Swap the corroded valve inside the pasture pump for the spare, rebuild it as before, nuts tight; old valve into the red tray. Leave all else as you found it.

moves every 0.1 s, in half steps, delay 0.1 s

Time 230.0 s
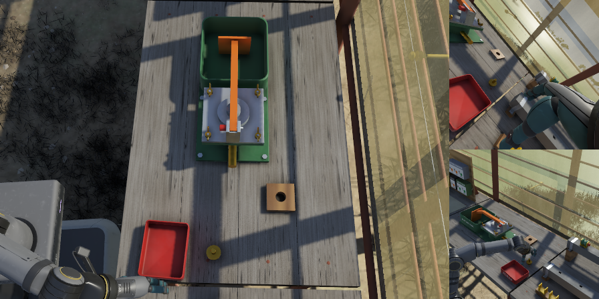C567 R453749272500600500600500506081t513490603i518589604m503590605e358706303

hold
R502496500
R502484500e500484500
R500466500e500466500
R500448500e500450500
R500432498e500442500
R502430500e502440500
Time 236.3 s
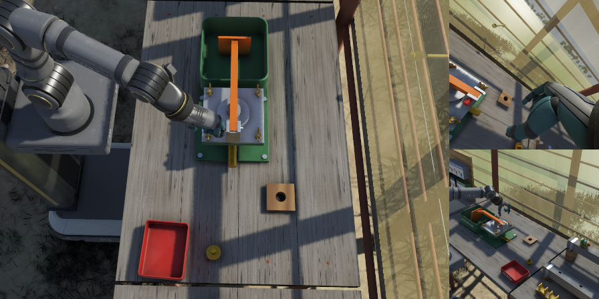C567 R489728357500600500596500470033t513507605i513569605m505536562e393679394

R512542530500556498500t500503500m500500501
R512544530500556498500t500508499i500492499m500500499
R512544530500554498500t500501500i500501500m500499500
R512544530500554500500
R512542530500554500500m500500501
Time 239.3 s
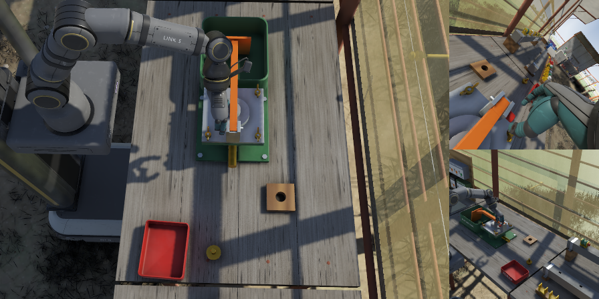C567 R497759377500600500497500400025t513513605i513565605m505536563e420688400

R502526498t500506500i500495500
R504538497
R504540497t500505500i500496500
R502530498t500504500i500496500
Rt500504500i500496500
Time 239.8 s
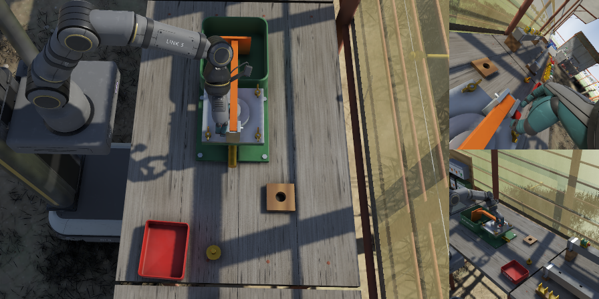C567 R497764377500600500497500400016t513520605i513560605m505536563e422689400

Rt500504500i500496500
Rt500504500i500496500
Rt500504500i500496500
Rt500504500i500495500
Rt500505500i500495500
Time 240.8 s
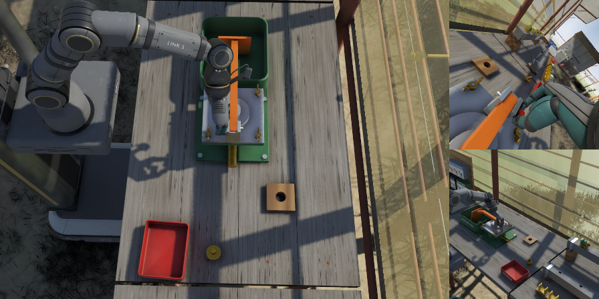C567 R497766377500600500497500400005t513527604i513552605m505537561e422690400

R488500500t501514496i502487496m500500497
R473500499
R449500500m500500497
R429500500
R409500502
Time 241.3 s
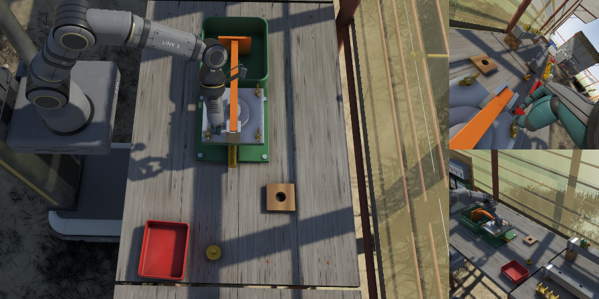C567 R493766377500600500497500400004t513528604i513552605m505537557e420688400

R394502501m500500497
R376510503
R366524503500502502500
R382558502500502508500t501513496i502487495m500501498
R408596501500502512500
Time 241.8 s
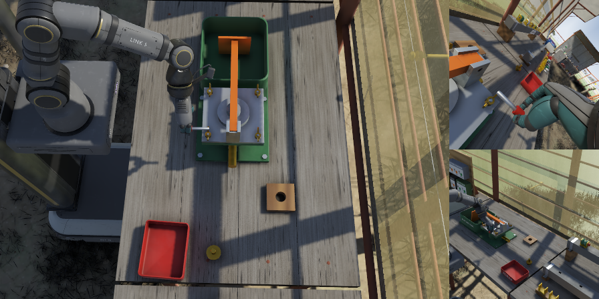C567 R469769378500600500497500400004t513528604i513552605m505537554e401680399

R437628501501500516500
R457642501502500518500
R471634500
R482616500
R490588500501500504500
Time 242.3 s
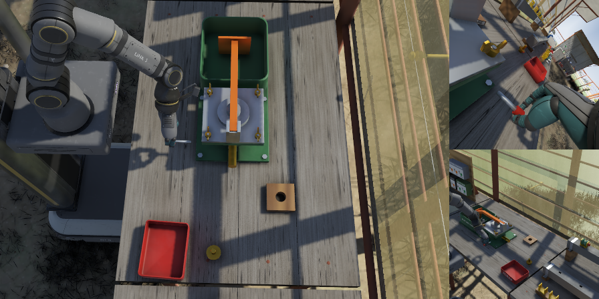C567 R460793378491600500497500400005t513528604i513552605m505538553e414685401

R496562499
R498536498
R500518498
hold
hold
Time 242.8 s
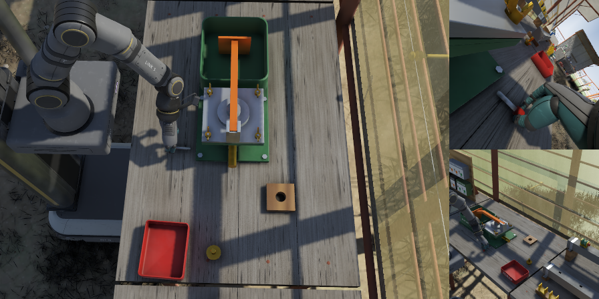C567 R459801378490599500497500400005t513528604i513552605m505538553e420688403

hold
R502500500t501510497i502490497
R502502500t500503499i500497499
Rt500499500i500501500
Rt500499500i500501500
Rt500498500i500501500
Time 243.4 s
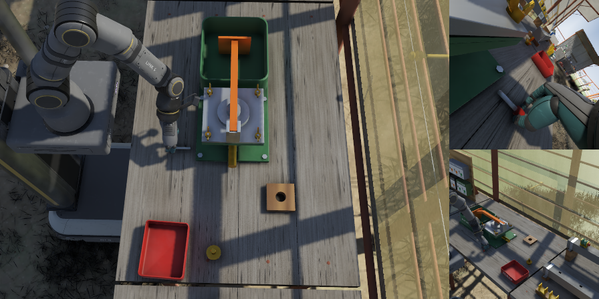C567 R459802378490599500497500400006t513527604i513553605m505538553e420688403

R500496498t500498500i500502500
R500480498t500495500i500504500m500500501
R500462498m500500502
R500448500i500502500m500498506
R500448500m500498506
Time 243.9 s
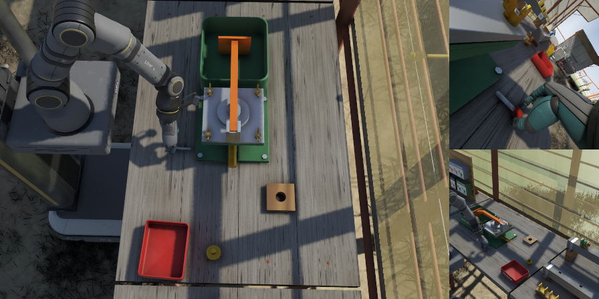C567 R459800378490599500497500400013t512522605i513557605m505538554e419687402

R500460500m500499506
hold
Rm500501503
hold
hold
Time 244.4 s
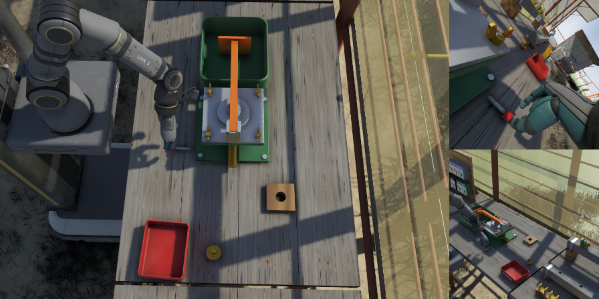C567 R459793378490599500497500400013t512521605i513558605m505536561e413684401

hold
Rt500499500i500502500m500500501
Rt500493502i500509502m499500508
Rt500482501i501519501m498512529
Rt500474499i502523499m498531539
Rt501476497i502522497m499549532
Ri504514497m500537514
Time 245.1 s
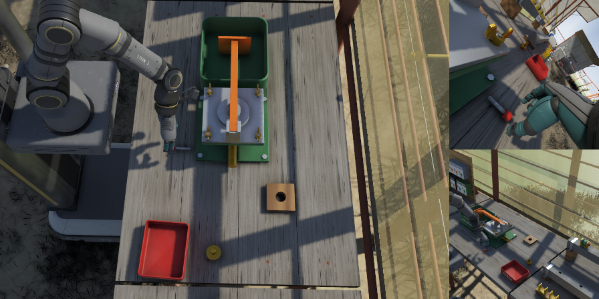C567 R459793378490599500497500400043t512505606i514575607m504546591e413684401

Rt500493498m500525502
Rm500511499
hold
hold
R507484505498494502500t500507501i500499500m500497500
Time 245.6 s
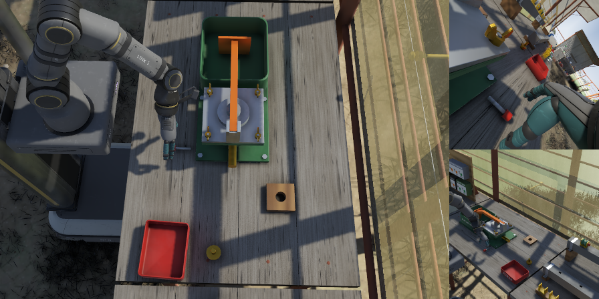C567 R459793378490599500497500400081t513490603i517586605m503589605e413684401

R513468512496486503500t500513501i500494500m500491500
R525454523493474506500t500516501i500491500m500487500
R534446534492464510500t500514500i500492499m500487500
R543444540490456510500t500514500i500491499m500488500
R546442546490452512500t500512500i500490499m500488500
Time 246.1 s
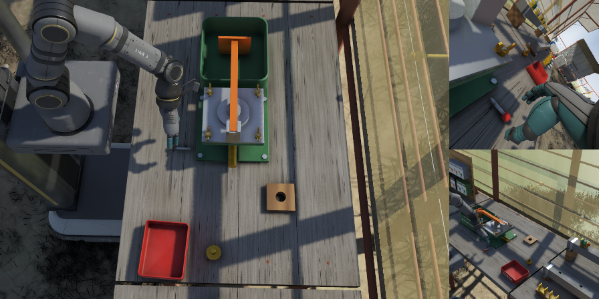C567 R462787381488599496507497400058t513506604i517576606m503577605e410683402

R547442548488450513500t500507500i500488500m500488500
R547442548488450513500t500504500i500495500m500495500
R549446549488450513500t500502500i500495500m500495500
R551450551488450513500t501500500i500499500m500499500
R552452553488450513500t500504500i500496500m500498500
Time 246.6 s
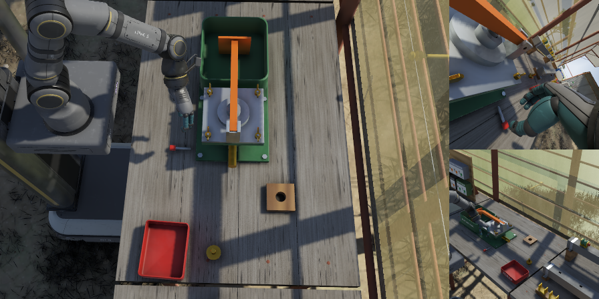C567 R470776390483597484539492408034t513517604i517564605m503563605e407682403

R554456554488450513500t500499500i501500500m500500501
R554458554488450511500t500504500i500497500m500498500
R554460554488450513500t500499500i500499500m500499500
R554460554490450512500t500504499i500497499m500498499
R554460554490450512500t500499500i501500500m500500499
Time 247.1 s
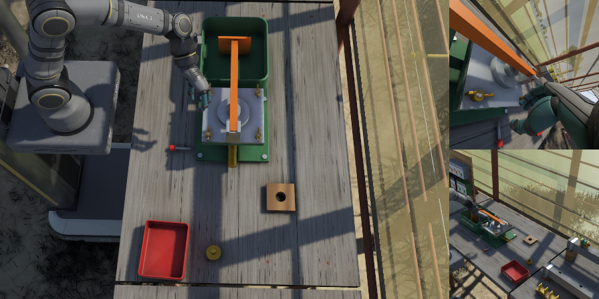C567 R481767400482594470570490429029t513519604i517561605m503561605e409683406

R554460556490450510500m500501500
R554462556488450511500i500501501m500501501
R554466556488450511500
R555470558488450513500
R557476558488450513500
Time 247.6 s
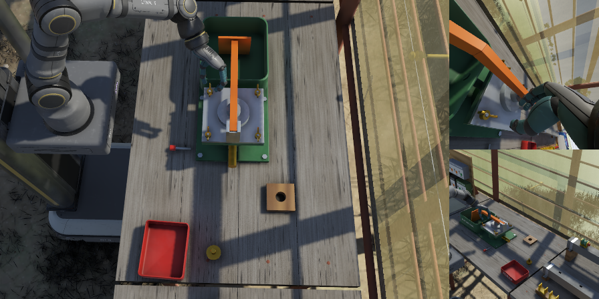C567 R492760411487590458589492456030t513518604i518561606m503561606e411684408

R557484558488450513500
R557492558490450510500
R555504558490452510500
R546522546491462508500
R535540534495472505500e536522507
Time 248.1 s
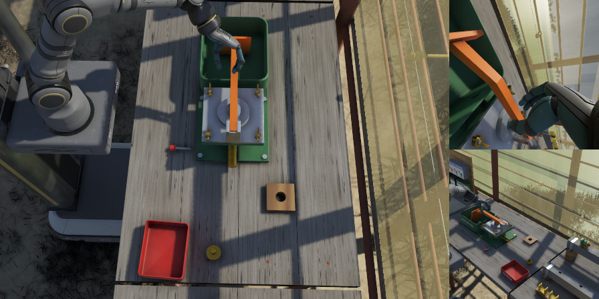C567 R503757422495585448599498487030t513518604i518561606m503561606e417688410

R520550518496484503500
R510550508
R502538502
hold
hold
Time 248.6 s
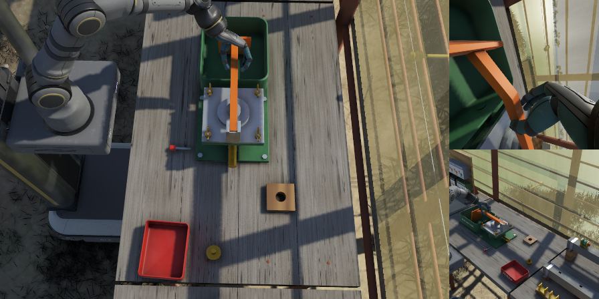C567 R506765425498584446600500497030t513518604i518561606m503561606e421690411

hold
hold
Rt500502500i500496499m500496499
Rt500505500i500494499m500494499
Ri500495500m500494500
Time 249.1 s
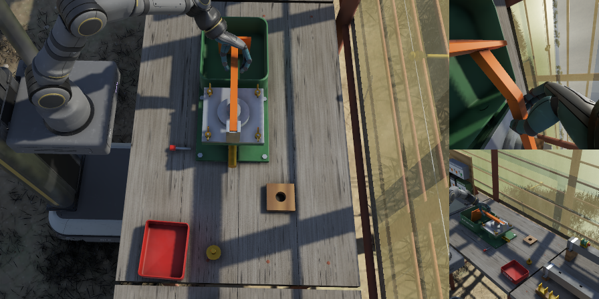C567 R506766425499584446600500497025t513520604i518557605m504558605e421691411

Rt500504500i500497500m500495500
Rt500504500i500496500m500495500
Ri500496500m500495500
Rt500499500i500496500m500500499
Rt500507498i500497499m500498499
Rt501515495i499493497m500495497
Rt502521493i499489496m500493497
R500498500m500493497
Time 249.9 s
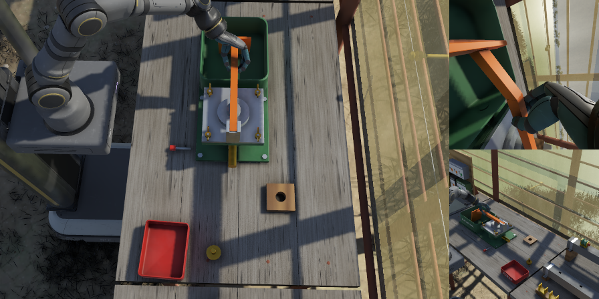C567 R506766425498584446600500497015t513525604i517552605m503553605e421691411

R501494504496500501500i500489496
R502490510492500502500
R501486516488500500500
R500482520486500501500
R500480520485500499500
R502480520485498499500
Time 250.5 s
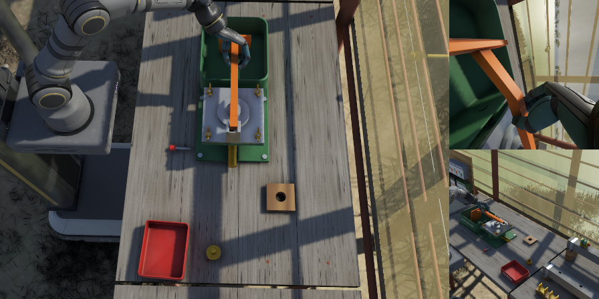C567 R506765427498581441600500497015t513525604i518552605m503553605e422692413

R510482516490488500500
R518488510492478500500
R529494504498468500500
R535500499502464502500
R538506494509460502500
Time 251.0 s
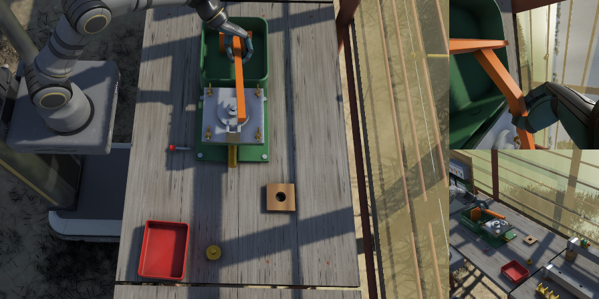C567 R510763430506577437599500510015t514525604i518553605m503553605e423692414

R540508494513460501500
R542510493515460503500
R542512493515460503500
R544516495515460505500t500518494i499488496
R544518497516460507500
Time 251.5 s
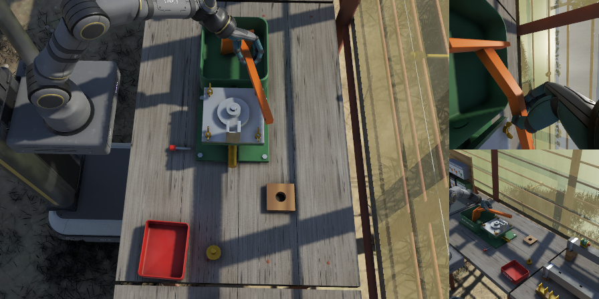C567 R518765429519582446594501533015t514526604i518553605m503553605e423691410

R545518499516462507500
R545518501516462509500
R548520504518462509500
R548522506518462509500
R549522510518462510500t498517494i499487495m501493498
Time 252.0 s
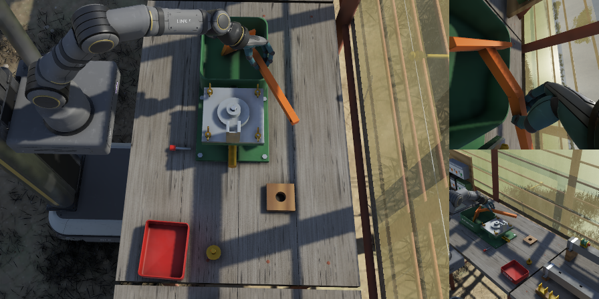C567 R528770431526589462582501558015t514526604i518553605m503553605e430696401

R548522513517462511500
R546522515517464513500
R544522515515466513500
R540520516515468513500
R538520517513470512500
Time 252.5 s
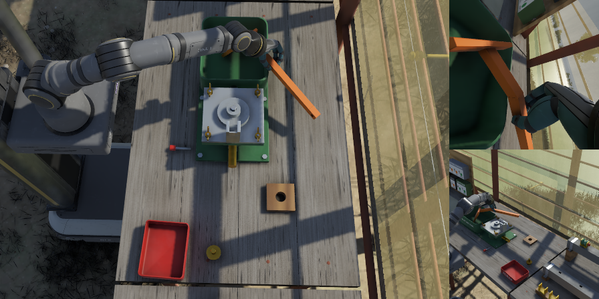C567 R536775434525594476568501574014t514526604i517553605m504552605e439707391

R532520516513474512500
R527522511511480512500
R519520504511486512500
R512516500508492511500
R505510497
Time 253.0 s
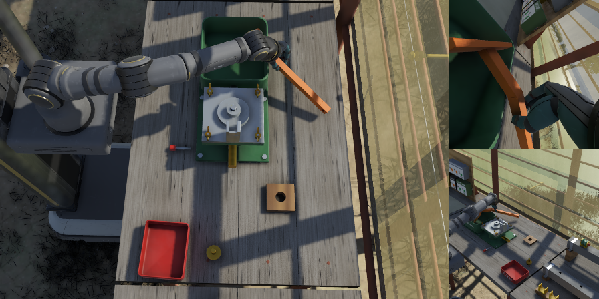C567 R541780437520597486556500583014t514526604i517553605m504552605e447723390

Rt497518493
hold
hold
hold
R500504498t499509497i500493498m500497498
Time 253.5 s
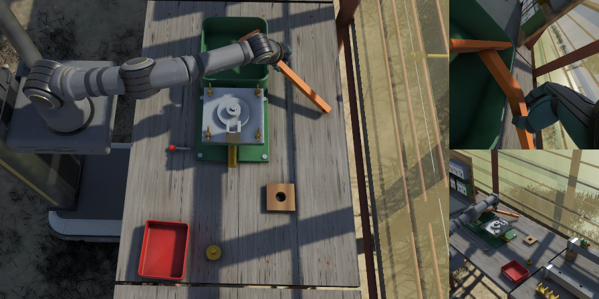C567 R542781437518598488556500583014t513526604i517553605m504552605e448727391

Rt501500500i500500501m500499500
Rt500499500i500501500m500501500
Rt500499500i500502500m500502500
Rt499499500i500502499m500502500
R500498498t499498500i500503500m500503500
R500480498t500496500i500504500m500504500
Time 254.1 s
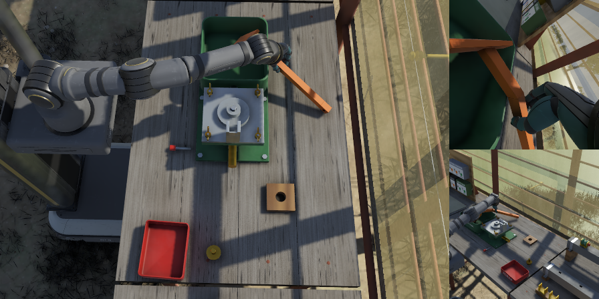C567 R542781437518598488555500583020t514523604i517556605m503555605e448727391

R500460498t500497500i500502500m500504500
R500446498
R500446498t499499500i501500500
R500460498i501501500
hold
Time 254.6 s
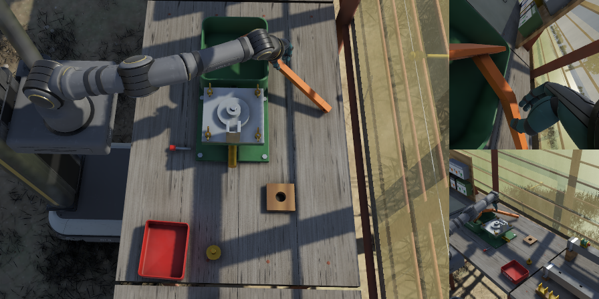C567 R542775436518598488555500583026t513520604i517558605m503559605e448725392

hold
R500494500
hold
hold
hold
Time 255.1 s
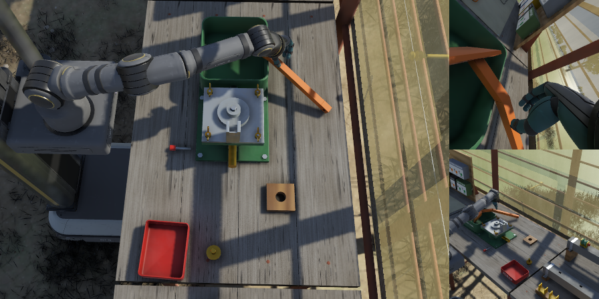C567 R542772437518598488555500583027t513520604i518559605m503559605e447724393

Rt513504500i501510501m500504501
Rt534521494i502530497m500522503
Rt542538481i503546488m500548496
Rt530550467i504547478m500559482
Rt502551462i502529483m500545478
Ri501513490
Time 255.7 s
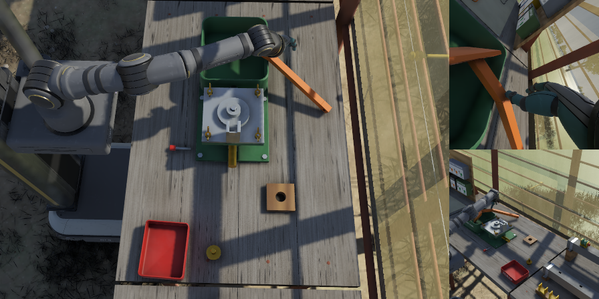C567 R542772437518598488555500583038t560562581i521611591m503614598e447724393

Rt491515488i500504495m500504496
Rt496502500i497494506m500492507
Rt498489508i493470519m500460518
Rt491477511i492443521m500425502
Rt481466507i496439512m502424469
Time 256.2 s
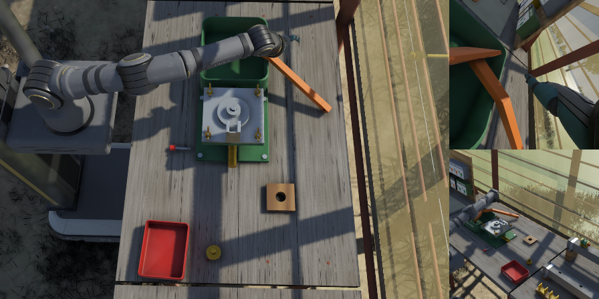C567 R542772437518598488555500583014t549583566i518607595m503613599e447724393

Rt473462497i500455500m502453461
Rt478472494i501477497m502485473
Rt487486496i500491498
Rt496495498i500496499m500499495
R500498498500502500500t499498499i500498499m500500496
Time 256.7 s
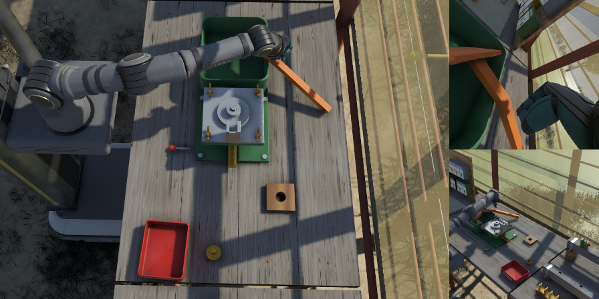C567 R542772437518598488555500583000t520540569i514543606m505536566e447724393

R497490496502506498500t499499499i500497499
R494482493502514498500t499499499
R491480487503526495500t499499500i500501500
R488486482505536493500t499499500i500501500
R485494479508544490500
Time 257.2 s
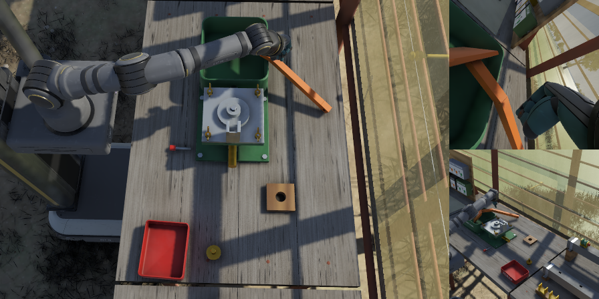C567 R541770436519597487562498578000t519537567i515539604m505537563e445718390

R483498477508548490500e465434489
R483500477508550490500i500501501e462434506
R483500475508550490500e464436522
R483500477510550490500e461438541
R483500477510550490500
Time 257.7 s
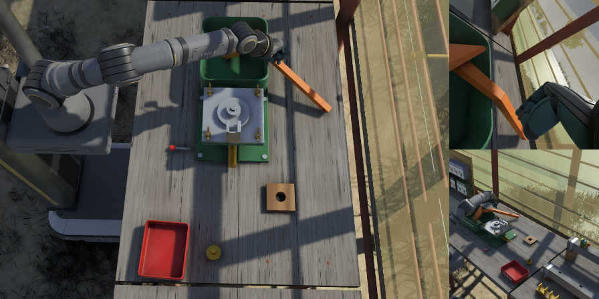C567 R539770432521597486581491558000t518537568i515539604m505537563e440708390

R483498477510550490500
R483496475508550490500
R485496475508550490500
R485496475508550490500
R485496477508550490500
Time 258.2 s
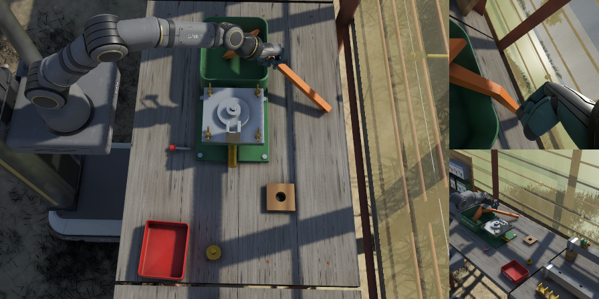C567 R535770427522596484595482525000t518537568i515540604m505537563e432698404

R485496477508552488500
R485496477508552488500
R485498477508552488500
R487496476508550488500
R485498477508550488500
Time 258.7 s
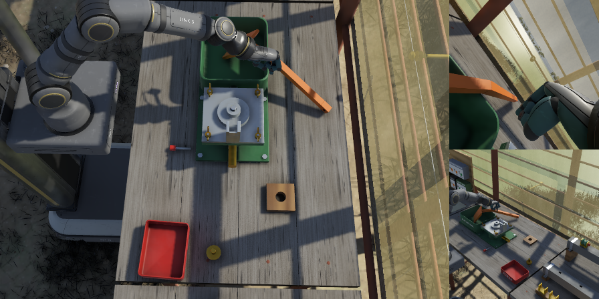C567 R533770424523596482597476495000t518537568i515540604m505537563e428696413

R485498475508550490500
R485498475508552490500
R485498475508552490500
R485500479508550490500
R485500477508550490500
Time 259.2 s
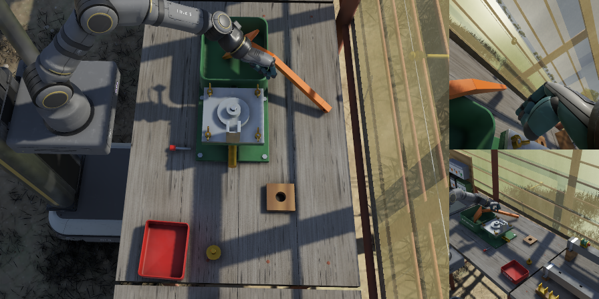C567 R530770419523595480588471463000t518537568i515540604m505537563e427697418

R485502479508548490500
R485508479506546491500
R488518482504540491500
R491530486503528493500
R494540491
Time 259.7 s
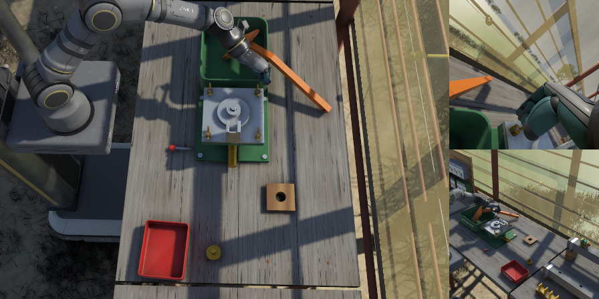C567 R527771415522595477569468435000t518537568i515540604m505537563e429701422

R492534502
R485522507
R478510511
R473502508
R469500500
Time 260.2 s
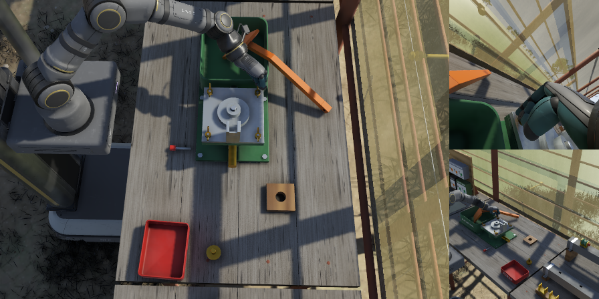C567 R525776415523594476565467432000t518537568i515540604m505537563e429703424

R468500492i499500500e484478491
R468498482i499500500
R472498473i500498499
R482498463
R493498458i500498499
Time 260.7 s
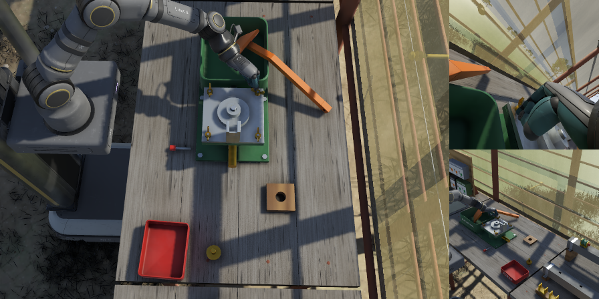C567 R520776415523594476565467432000t518537568i514541605m505537563e426699423

R501500465i499502501
R501500475
Ri499502501
hold
Ri499503501
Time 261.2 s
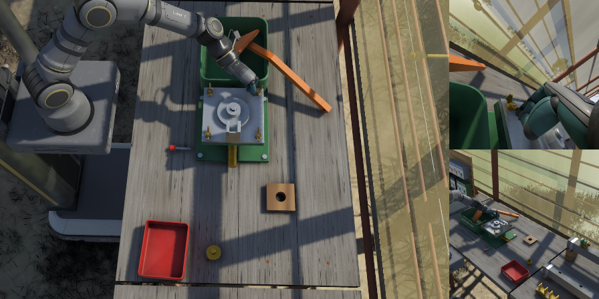C567 R519776410523594476565467432000t518537568i515537604m505537563e425697422

hold
Ri499504501
R508500488
R518498480
R530498479i499507502
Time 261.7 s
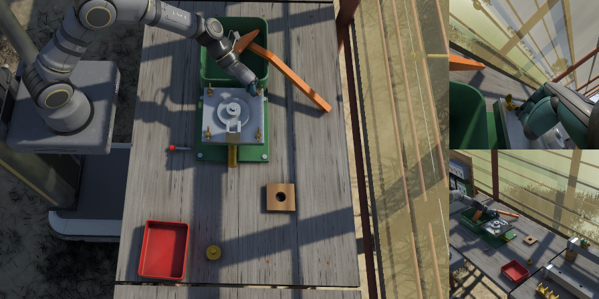C567 R519776409523594476565467432000t518537568i515537603m505537563e426698421

R541498483
R547500499i498508503
R544500515i498508502
R532500528
R517502543
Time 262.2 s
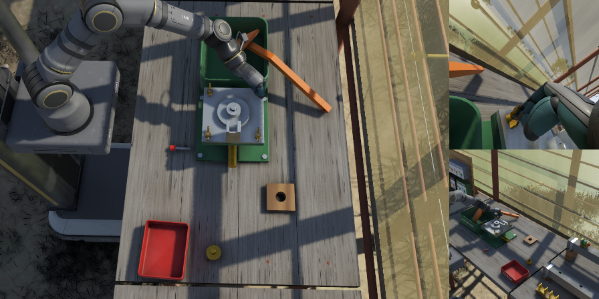C567 R526776408522594476565467431000t518537568i514542605m505537563e430702421

R494498548
R474498544i500497500
R459498529
R453498510i501495499
R455500489
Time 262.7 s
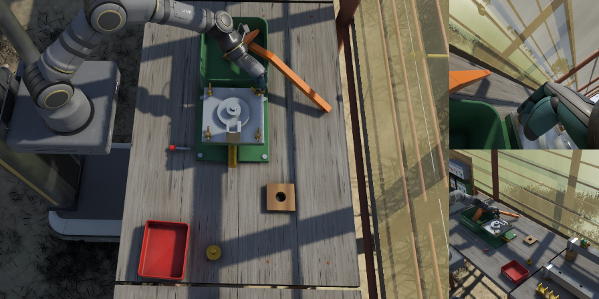C567 R524776416523594476565467432000t518537567i514545606m505537563e429702424

R462498473i501496499
R475498460
R494498450
R512498449
R532498455i499502501
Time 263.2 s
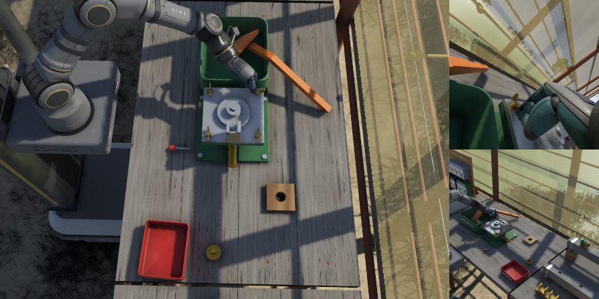C567 R518776411523594476565467432000t518537567i515538604m505537563e425697422

R543500469
R548500486i499504501
R546500507
R538500525
R524500538i499506502
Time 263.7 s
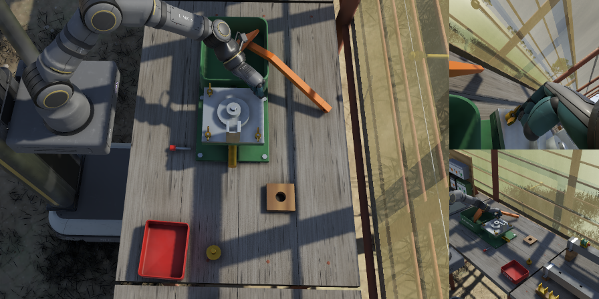C567 R525776408523594476565467432000t518536568i515536603m505537563e429701421

R506500548i499504501
R483500548i499504501
R465500540i499504501
R455500521i499504501
R451500502
